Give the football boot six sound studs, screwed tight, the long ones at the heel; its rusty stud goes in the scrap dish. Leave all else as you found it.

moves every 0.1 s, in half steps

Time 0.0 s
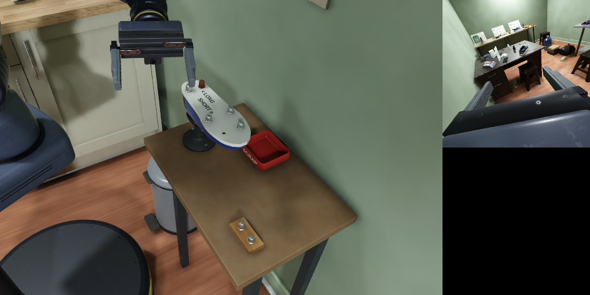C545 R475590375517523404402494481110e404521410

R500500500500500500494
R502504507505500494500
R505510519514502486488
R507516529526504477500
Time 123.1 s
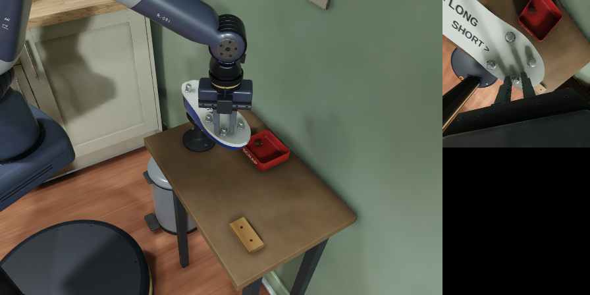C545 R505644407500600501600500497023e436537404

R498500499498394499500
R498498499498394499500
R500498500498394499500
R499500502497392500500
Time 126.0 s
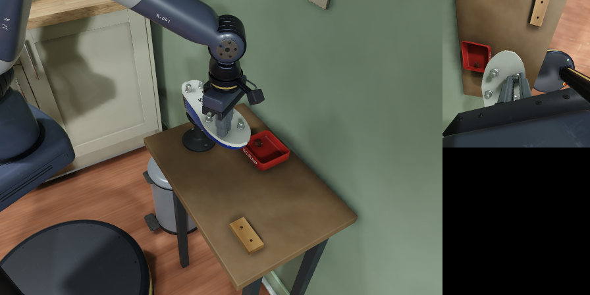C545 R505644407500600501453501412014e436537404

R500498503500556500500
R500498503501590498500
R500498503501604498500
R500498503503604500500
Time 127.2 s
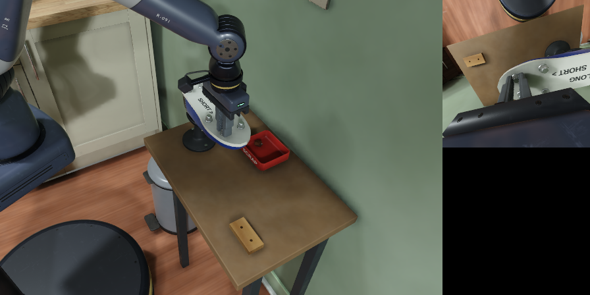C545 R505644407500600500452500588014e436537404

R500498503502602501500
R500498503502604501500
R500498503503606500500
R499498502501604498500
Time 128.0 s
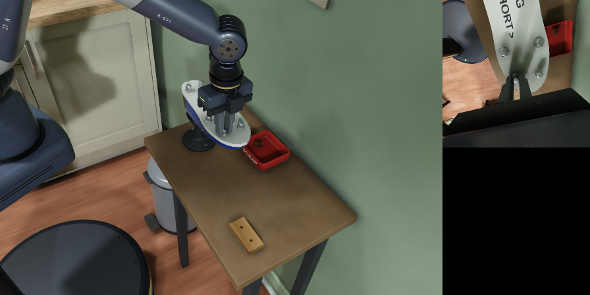C545 R505644407500600500587500549014e436537404

R500498503501602498500
R500498503503602500500
R500498503503604500500
R500498503501592498500
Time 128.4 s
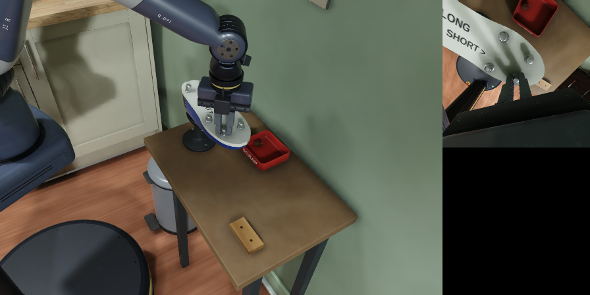C545 R505644407499600500597501474014e436537404

R500498503501568498500
R500498503501544498500
R500498503501536498500
R500498503501534498500
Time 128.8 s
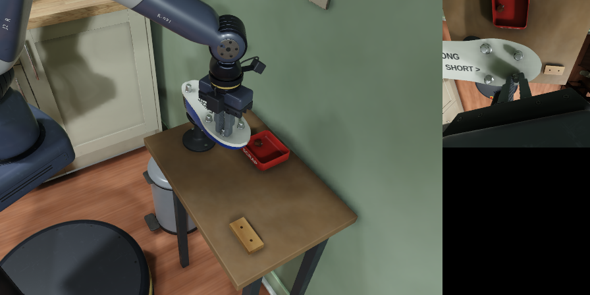C545 R505644407500600500578500438014e436537404

R500498503501534498500
R500498503501530498500
R500498503501522498500
R497500500500494500500
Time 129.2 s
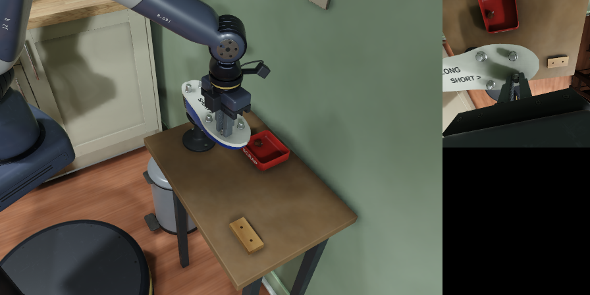C545 R505644407500600500564500423015e436537404

hold
hold
hold
hold
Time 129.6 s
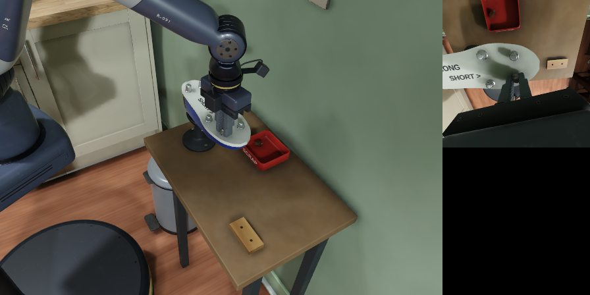C545 R505644407500600500569500427014e436537404

R497500500500500500512
hold
R500498500
hold
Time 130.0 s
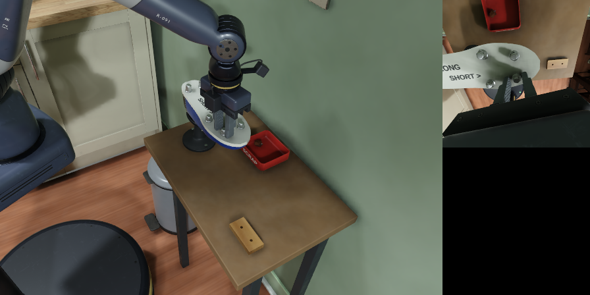C545 R505644407500600500569500427026e436537404

hold
hold
R498482499
R500462500
R503446500500500487500
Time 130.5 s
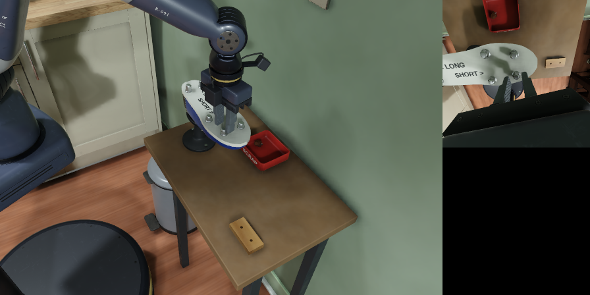C545 R505639407501600500569499427026e434535404

R504440501500500474510
R506438499501500464500
R510440500501500457521
R510442500501500454500
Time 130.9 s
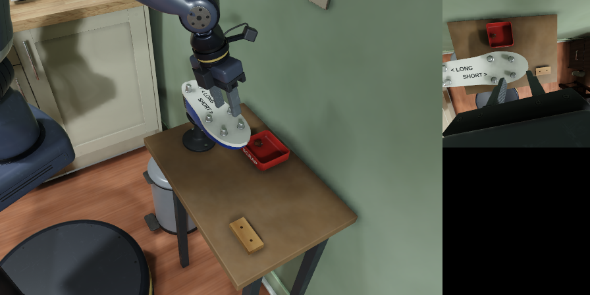C545 R507626407529596501566481427049e420527403

R510444500500500456517
R508448499500500459500
R507450501502500463510
R506454499501500467500
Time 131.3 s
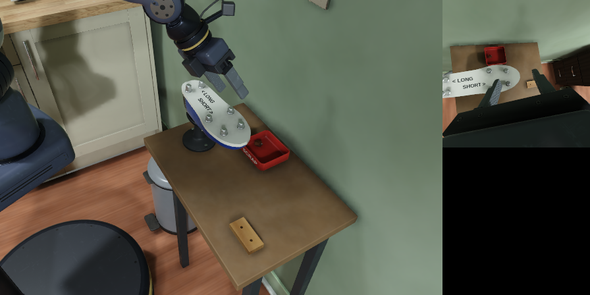C545 R509615407556583502557463427068e406521403

R506460499500500474500
R504472501500500482500
R503484500500500487500
R500492500501500493500
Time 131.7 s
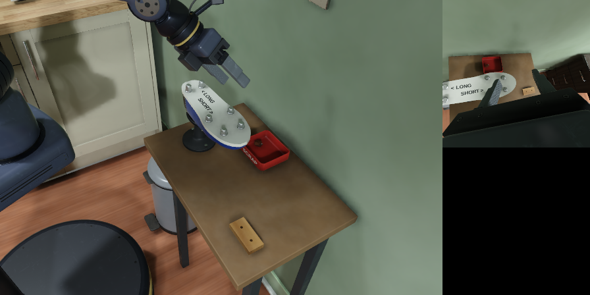C545 R510610407566575503552456427068e400520403

hold
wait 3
R500500500
R500502500
hold
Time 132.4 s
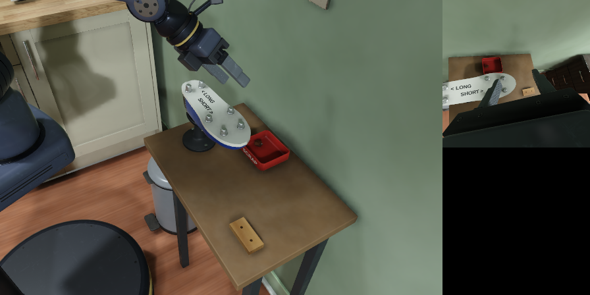C545 R510610407567575503552456427068e400520403

hold
hold
hold
hold
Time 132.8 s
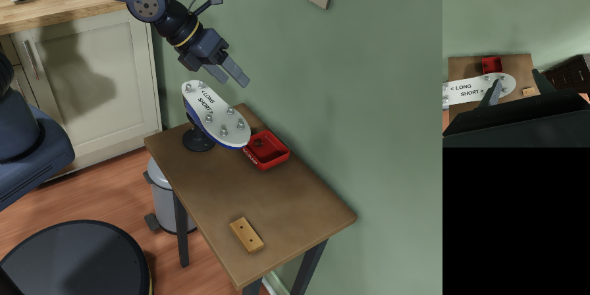C545 R510610407567575503552456427068e400520403

hold
hold
hold
hold
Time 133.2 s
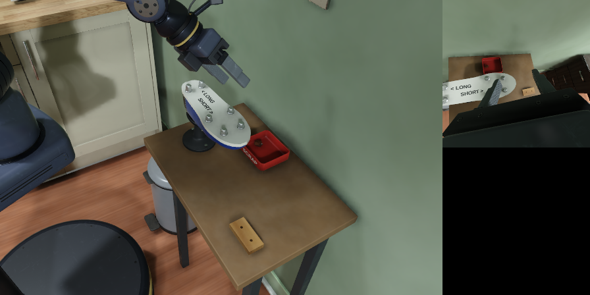C545 R510610407567575503552456427068e400520403

done
